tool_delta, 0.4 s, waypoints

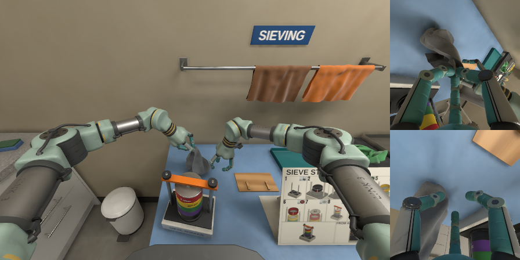R 120 572 476, -21 98 0, -7 -1 -100, 47, tips 0 -31 147, 28 16 147, -27 16 147. L -16 478 504, 56 81 18, 38 -44 81, 3, tips 0 10 144, 8 -4 144, -8 -5 144. Base. Head 0 36. Camera 1467, 0 59 81, 100 0 0

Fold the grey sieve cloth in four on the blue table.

R501500500500501500499t500500500i500500500m500500500 L526510512495506521497t500491496i487506492m513507492 B500500500 E500499
